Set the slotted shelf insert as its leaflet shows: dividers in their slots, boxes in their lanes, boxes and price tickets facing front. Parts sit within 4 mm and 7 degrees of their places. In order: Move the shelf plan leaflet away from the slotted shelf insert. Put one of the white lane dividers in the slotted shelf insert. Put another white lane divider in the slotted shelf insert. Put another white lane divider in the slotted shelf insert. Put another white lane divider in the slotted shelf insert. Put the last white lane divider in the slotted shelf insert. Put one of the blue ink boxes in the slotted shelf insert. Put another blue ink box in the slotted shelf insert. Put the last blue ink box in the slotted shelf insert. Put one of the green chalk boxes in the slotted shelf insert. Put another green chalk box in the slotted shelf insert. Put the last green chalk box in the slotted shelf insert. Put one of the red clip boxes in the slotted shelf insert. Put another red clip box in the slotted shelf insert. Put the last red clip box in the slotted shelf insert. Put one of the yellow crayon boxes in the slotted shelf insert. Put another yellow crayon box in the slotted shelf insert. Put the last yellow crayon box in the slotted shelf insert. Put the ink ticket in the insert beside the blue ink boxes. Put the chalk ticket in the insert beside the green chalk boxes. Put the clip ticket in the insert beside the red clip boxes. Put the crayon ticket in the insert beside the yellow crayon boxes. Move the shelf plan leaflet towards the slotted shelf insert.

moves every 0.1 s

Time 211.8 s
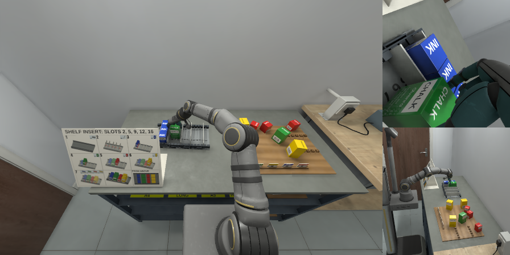C546 R477648391502597526400500506045t512500604i513578605m505538558e542582315 E500546

Rm500499504
hold
hold
R500484500
R504469500500502500500
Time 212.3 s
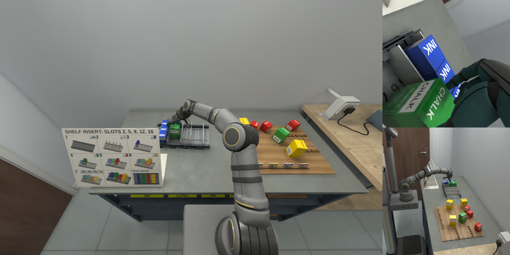C546 R477646391502596526400500506044t512501604i513578605m505536562e542582314 E500546

R522461502498510500500
R543465505495520501500
R560474508492528502500
R568482509491532503500
R571488509492534504500
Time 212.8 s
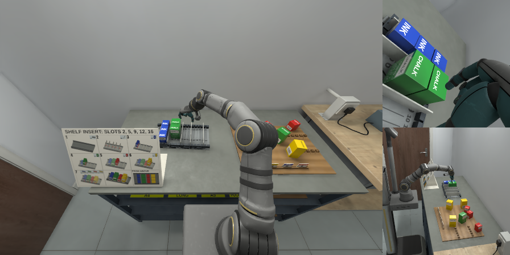C546 R499633393507599516409500541044t512501604i513578605m505536562e548571307 E500546

R572491509492535504500
R572494509493534505500
R572497510493534506500
R568503509494532506500
R560507507495528506500
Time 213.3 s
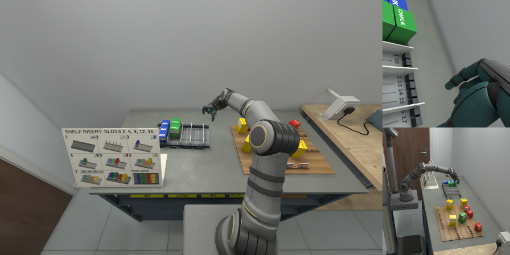C546 R531632397502600502442500582044t512501604i513578605m505536562e554566301 E500546

R539507505497518504500
R519504502
R504501501500502500500
hold
hold
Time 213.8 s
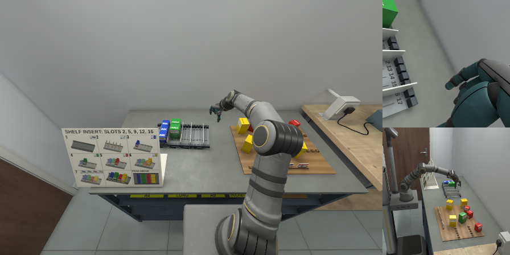C546 R538633398500600500452499588044t512501604i513578605m505536562e556566301 E500546

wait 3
R500500500
hold
hold
B499497500
B498488500
B495474500
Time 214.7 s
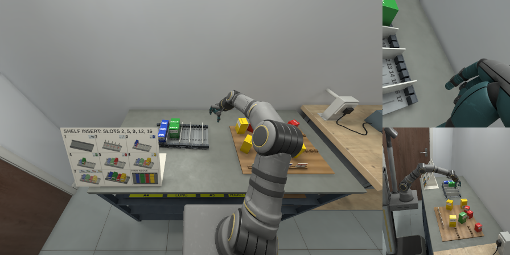C546 R538633398500600500452500588044t512501604i513578605m505536562e556566301 E500546

B492461500
R503499499 B490451499
B489443499
B488439500
B488439500
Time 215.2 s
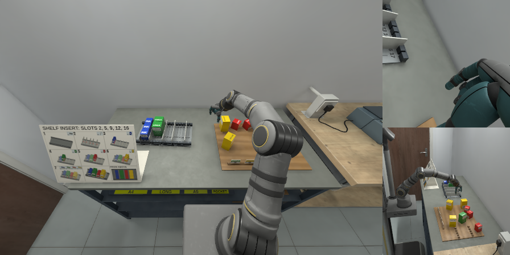C546 R538633398500600500452500588044t512501604i513578605m505536562e556566300 E500546

B488442500
B489447499
B491456499
B494468500
B497482500
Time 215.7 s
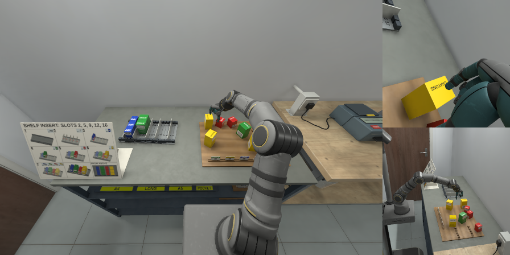C546 R537633398499600501452499588044t512501604i513578605m505536562e554566301 E500546

hold
hold
R499500500
hold
hold
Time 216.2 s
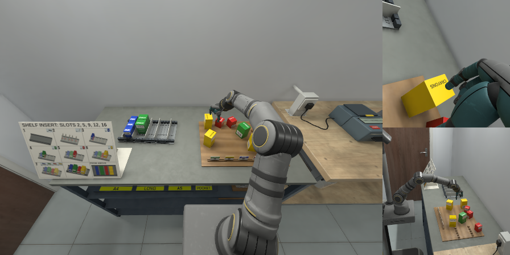C546 R537633398500600500452499588044t512501604i513578605m505536562e556566301 E500546

hold
R524503498
R549507497
R571511495
R576511495
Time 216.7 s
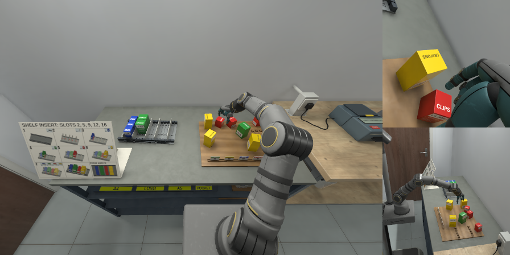C546 R555636397500600501452499588044t512501604i513578605m505536562e562568300 E500546

R578511494
R576511494
R566510495
R552508496
R530505498
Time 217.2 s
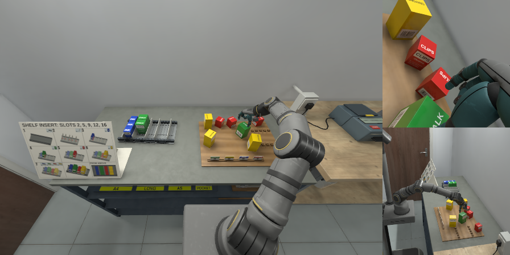C546 R584641395499600500452499588044t512501604i513578605m505536562e575576300 E500546

R514502499
hold
hold
hold
R500503499
R500507498
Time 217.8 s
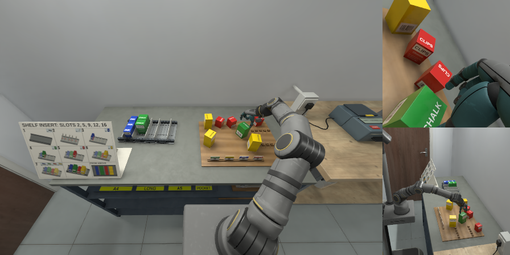C546 R586642394500600500452500588044t512501604i513578605m505536562e576578300 E500546

R500513499
R500516499
R500516500
R500513500
R500508500
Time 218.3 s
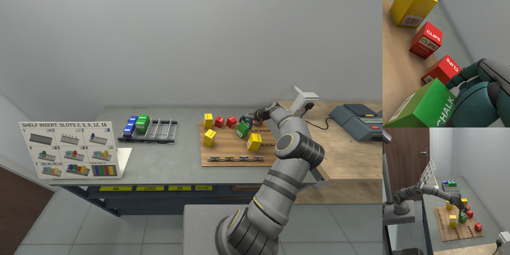C546 R586648394500600500452500588044t512501604i513578605m505536562e578579301 E500546

hold
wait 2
Rt500505500i500495500
hold
Ri500495500
Rt500499500i500495500
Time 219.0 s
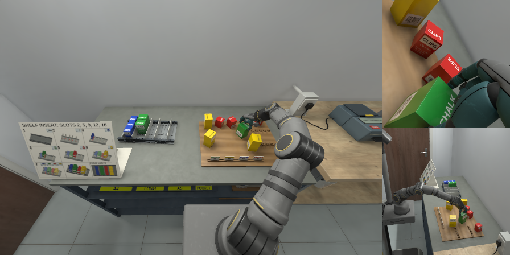C546 R586648394500600500452500588038t512504604i513573605m505536562e578580301 E500546

Ri500499500
Rt501506500i501495500m500500499
R500500500t501513500i501489500m500500497
Rt501518499i501483499
Rm500500497
Rt501518499i501483498m500500497
hold
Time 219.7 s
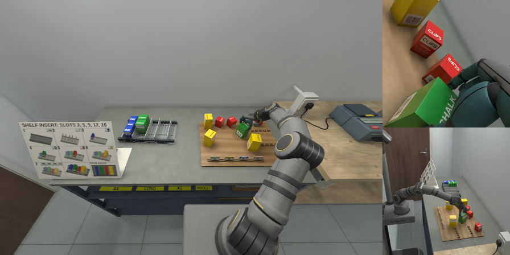C546 R586648394500600500452499588035t512506605i513570606m505537558e578580301 E500546

Rm500500497
hold
hold
R498483500500502500500m500500498
R495466500500507500500
R487454500500518500500
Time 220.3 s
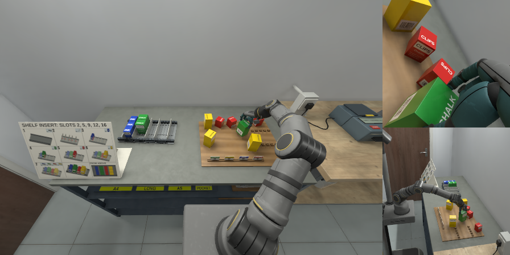C546 R585641394500600500457500590035t513506605i513570605m505537554e576577300 E500546

R480453500500528500500m500501498
R475459501499535500500
R474466501499538500500
R474474501500539500500
R474477501500539499500
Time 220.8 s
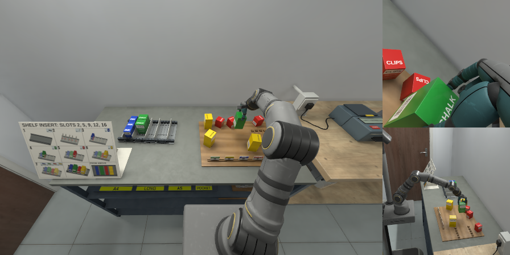C546 R574626394500600500511501599036t513506605i513570605m505538552e558562294 E500546

R474480501500539499500
R474482501500539499500
R475484501501539499500
R475487501500539499500
R475493502500538499500
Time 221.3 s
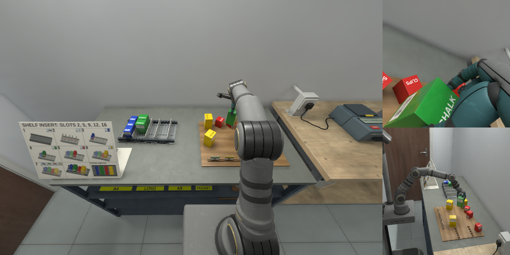C546 R563618395500600500565500576036t513506605i513570605m505538552e540560295 E500546

R476498502500536499500
R484501501500525499500
R492501500
hold
hold
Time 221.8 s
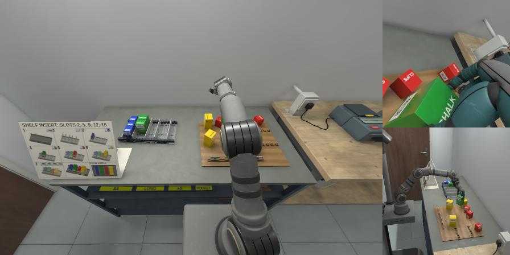C546 R557618395501600500584499555036t513506605i513570605m505538552e533565300 E500546

hold
hold
hold
R502500500
hold
hold
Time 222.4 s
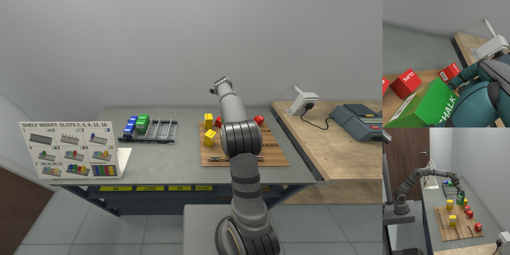C546 R557619395501600500584499555036t513506605i513570605m505538552e533565300 E500546

hold
hold
B500504500
B501510500
B501519500
R499499500 B501527500
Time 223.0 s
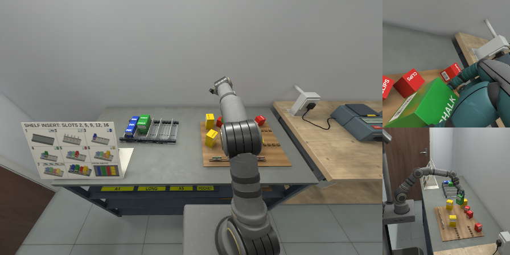C546 R557619395500600500584500555036t513506605i513570605m505538552e533565300 E500546

B502534500
B503540500
B503547499
B503553499
B503558500
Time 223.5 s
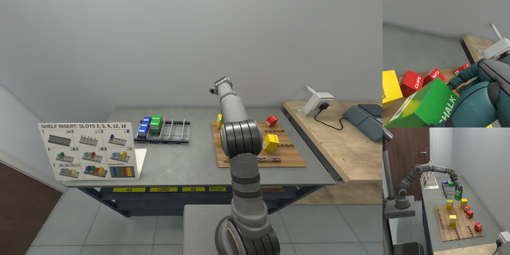C546 R557619395500600500584500555036t513506605i513570605m505538552e533565300 E500546

B503563500
B503567500
B504570499
B504571499
B504573500
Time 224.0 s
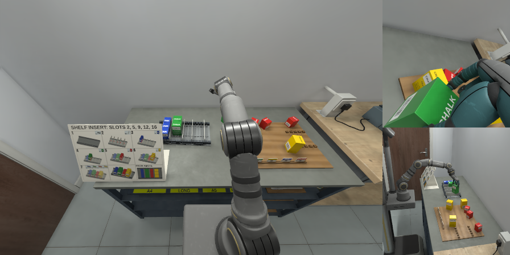C546 R557619395501600500584499555036t513506605i513570605m505538552e533565300 E500546

B504573500
B504573499
B504572499
B504570500
Rt500518498 B504566500
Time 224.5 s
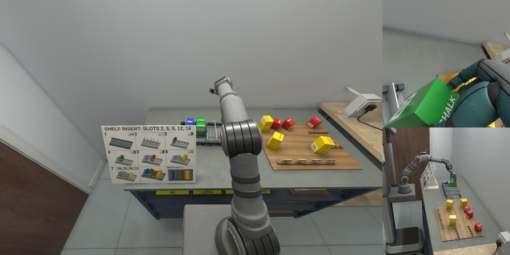C546 R558619395501600500584499555036t513506605i513570605m505538552e534565300 E500546

B504562500
B503558500
B503553500
B503547499
B502540499
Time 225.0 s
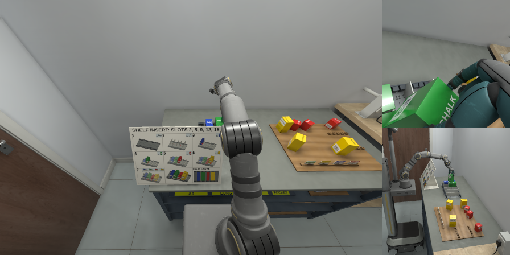C546 R558618395501600500584499555036t512506604i513570605m505538552e534565300 E500546

B501534500
B501526500
B501519500
B501511500
hold
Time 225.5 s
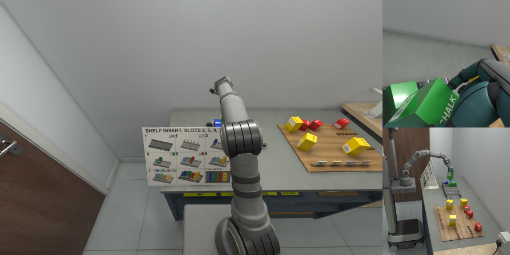C546 R558619395501600500584499555036t512506604i513570605m505538552e534565300 E500546

hold
hold
hold
R505497479500507500500
R510496458500515500500
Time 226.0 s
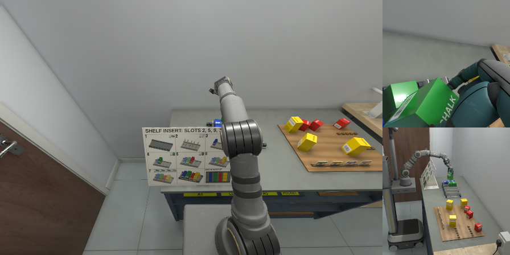C546 R558619393501600500585499553036t512506604i513570605m505538552e533564298 E500546

R513500444500524500500
R514510447500530500500
R511522468499534500500
R508532490499534500500
R504537507499526500500
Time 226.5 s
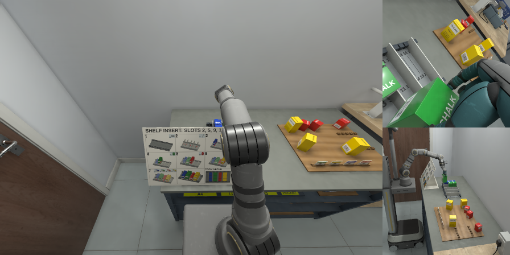C546 R563624375500600500599500511036t512506604i513570605m505538552e531560293 E500546

R502536513500517500500
R501524509500508500500
R501511504
R501502501500501500500
hold
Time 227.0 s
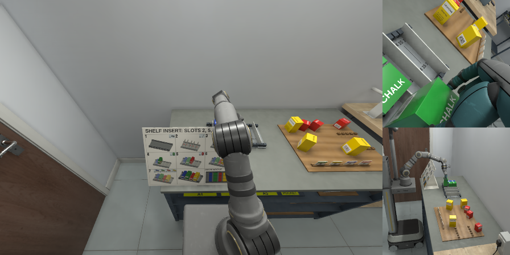C546 R563634379500600500600500496036t512506604i513570605m505538552e529567301 E500546

hold
R501504503501500500500
R502509505
R502514506
R501516505
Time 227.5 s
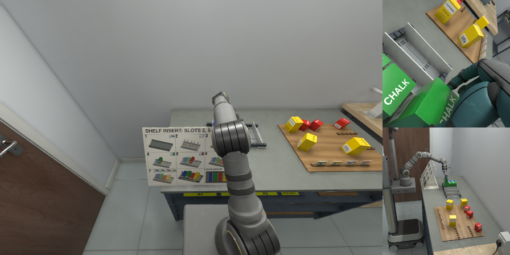C546 R564637380501600501600499495036t512506604i513570605m505538552e529569303 E500546

R501514505t502517499
R501511505
R501507504
R500506502
R500508501
